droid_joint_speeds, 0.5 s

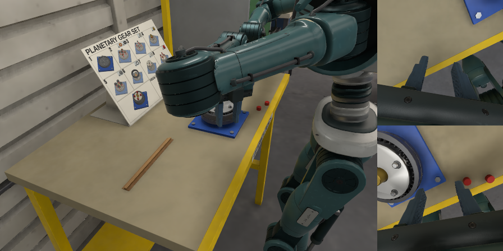R joints 69 32 -93 128 -114 89 -68, 294 -75 90, 2 1 -100, -27 -96 -1, 50. L joints 81 56 -99 143 73 -85 45, 272 182 131, 2 2 -100, -69 -73 -3, 40. Torso joints 491. Base. Camera 58 828 563, 39 -74 -55, -90 -44 -4

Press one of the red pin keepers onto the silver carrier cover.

[-0.19, 0.32, -0.22, 0.21, -0.37, -0.15, -0.01, 0.69, 0.00, 0.00, 0.00, 0.00, 0.00, 0.00, 0.00, 0.64, 0.000, 0.000, 0.000, 0.000]
